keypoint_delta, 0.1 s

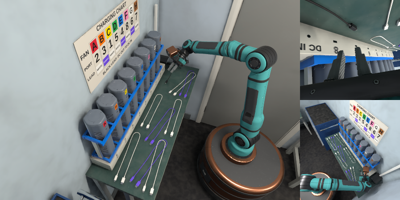R 159 963 1150, -62 65 -45, 59 1 -80, 22. Camera 1833, 0 75 66, 100 0 0

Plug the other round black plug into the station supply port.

R475514508525494448542494465
